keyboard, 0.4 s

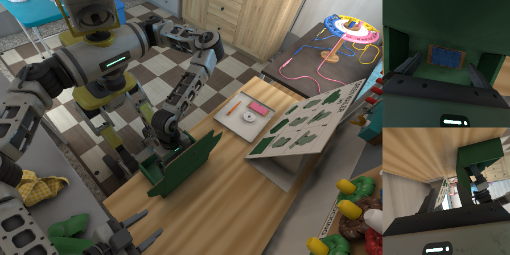R -75 542 76, 61 53 58, -69 1 72, 50. L -12 643 282, 19 96 -20, -73 0 -69, 110. Base. Camera 687, 5 82 57, 100 -6 0

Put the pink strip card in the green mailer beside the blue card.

L> d11 r48 w32 e3
